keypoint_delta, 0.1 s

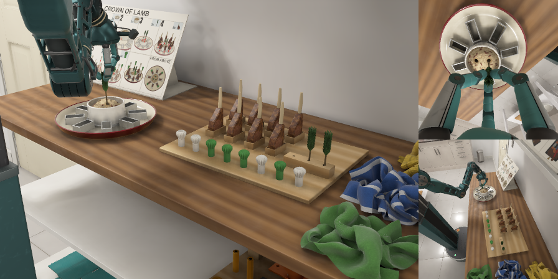R -302 402 1390, -1 100 0, -58 -1 -81, 10, tips 0 -12 152, 12 7 152, -13 7 152. Base. Camera 1415, 0 40 92, 100 1 0

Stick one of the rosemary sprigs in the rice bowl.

R498505501494500492505500508t499509496i488495494m513493492 B500500500
